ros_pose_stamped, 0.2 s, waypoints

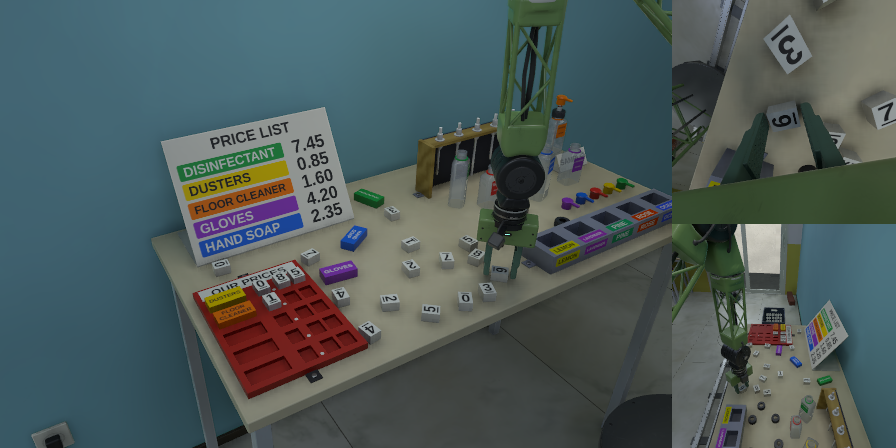R 585 9 832, 0 0 -100, 99 -14 0, 43. Base. Camera 787 985 1540, 12 -84 -52, -99 -13 -2
pose: {position: {x: 0.5850, y: 0.0095, z: 0.8323}, orientation: {x: -0.756, y: -0.654, z: 0.000, w: 0.000}}
gripper: {position: 0.0427}
base: {forward: 0.0000, left: 0.0000, turn_left: 0.000}

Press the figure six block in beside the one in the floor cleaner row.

pose: {position: {x: 0.5849, y: 0.0095, z: 0.8323}, orientation: {x: -0.756, y: -0.655, z: 0.001, w: 0.000}}
gripper: {position: 0.0027}
